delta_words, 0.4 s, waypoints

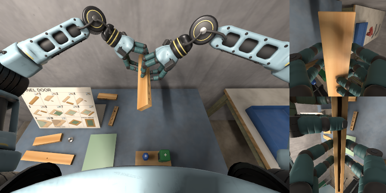R 3 289 313, -71 71 0, 71 71 2, 13, tips 19 -12 130, 19 18 131, -19 18 131, -19 -12 130. L -8 295 388, 70 71 0, 71 -70 0, 46, tips 19 29 130, 19 -33 131, -19 -33 131, -19 30 132. Base. Head 0 55. Camera 723, 0 82 57, 100 0 0

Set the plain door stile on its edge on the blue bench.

R right 0 tipaway 0 close 13t500527484i500460473m500460474r500536473 L left 10 up 10 tipaway 0 open 25t500514500i500491500m500490499r500513499 B500500500 E501500
